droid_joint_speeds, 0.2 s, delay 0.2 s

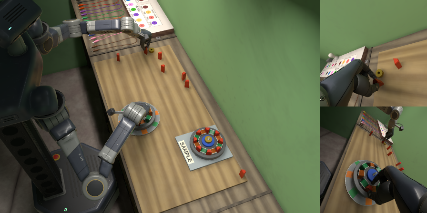R joints 67 54 -78 113 77 -79 -28, 407 -156 880, 1 0 -100, 42 91 1, 10, tips 15 30 124, 16 64 125, 7 45 64, -10 42 57, -22 41 51. L joints 49 65 -75 81 32 -78 57, 606 328 861, 0 0 -100, -86 -51 0, 3, tips 15 -32 125, 16 -58 126, 6 -44 74, -10 -40 66, -22 -39 59. Torso joints 523. Base. Camera 221 -947 2011, 21 58 -79, 94 -34 0

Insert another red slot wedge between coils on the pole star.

[-0.61, 0.35, 0.22, -0.70, -0.04, 0.22, -0.15, 0.88, 0.000, 0.000, 0.000, 0.000, 0.000, 0.000, 0.004, 0.000, 0.007, 0.000, 0.004, 0.004, -0.005, 0.009, 0.004, -0.01, 0.03, 0.02, 0.01, 0.03, -0.03, -0.01, 1.00, 0.000, 0.000, 0.000, 0.000, 0.000, 0.000, 0.000, -0.001, -0.012, 0.000, 0.000, -0.012, 0.000, -0.005, -0.006, 0.006, 0.000, 0.000, 0.00]
